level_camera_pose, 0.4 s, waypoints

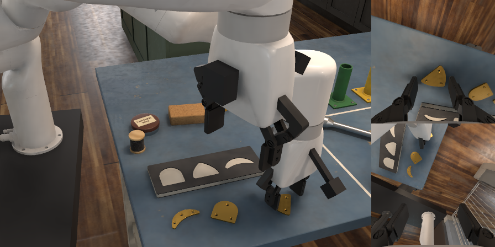R 72 316 410, 0 100 0, 65 0 -76, 89. L 195 551 556, 0 100 0, -83 0 -56, 59. Camera 584, 0 58 82, 100 -1 0
R518579353500600500565500424089 L549638389500600500417500444059

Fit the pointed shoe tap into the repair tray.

L549641389
